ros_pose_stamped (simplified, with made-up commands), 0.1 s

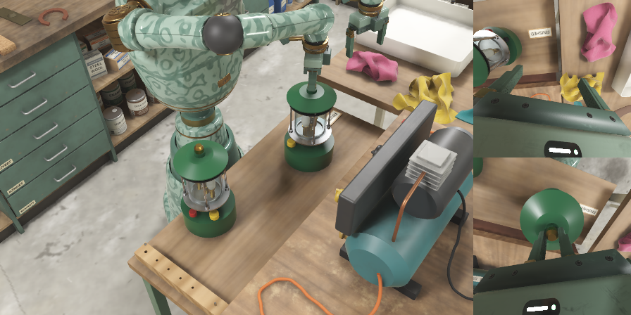R 426 75 298, -1 0 -100, -49 87 1, 24. L 461 304 308, 0 0 -100, 33 94 0, 110. Base. Camera 1049 -919 1209, -48 50 -72, 77 64 -6
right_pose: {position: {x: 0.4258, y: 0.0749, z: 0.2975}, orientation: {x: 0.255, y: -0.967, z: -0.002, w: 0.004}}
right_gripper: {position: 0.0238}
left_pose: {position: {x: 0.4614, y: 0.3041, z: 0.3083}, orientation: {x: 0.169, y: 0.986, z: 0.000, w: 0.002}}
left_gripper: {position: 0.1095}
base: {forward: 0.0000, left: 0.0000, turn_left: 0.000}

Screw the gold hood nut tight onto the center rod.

right_pose: {position: {x: 0.4254, y: 0.0750, z: 0.2970}, orientation: {x: 0.225, y: -0.974, z: -0.002, w: 0.004}}
right_gripper: {position: 0.0000}
left_pose: {position: {x: 0.4612, y: 0.3040, z: 0.3084}, orientation: {x: 0.169, y: 0.986, z: 0.000, w: 0.002}}
base: {forward: 0.0001, left: -0.0001, turn_left: 0.000}
